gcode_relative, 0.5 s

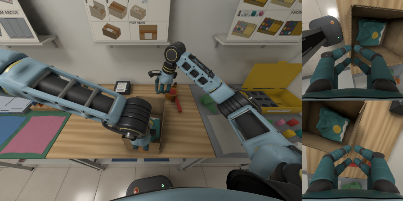R 536 -127 251, 8 18 -98, 99 7 9, 5, tips 19 -10 131, 19 11 131, -19 11 131, -19 -10 131. L 289 -6 233, 15 -5 -99, 95 -27 16, 4, tips 18 10 131, 19 -10 131, -19 -10 131, -19 10 131. Base. Head -9 49. Camera 131 -13 644, 65 -10 -75, -15 -99 0

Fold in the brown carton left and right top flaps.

T1 G91 G1 X33.1 Y32.4 Z-16.0 A-5.9 B8.8 C-12.2 S4.4
T2 G91 G1 X-29.1 Y8.3 Z-15.3 A0.0 B0.0 C0.0 S4.6
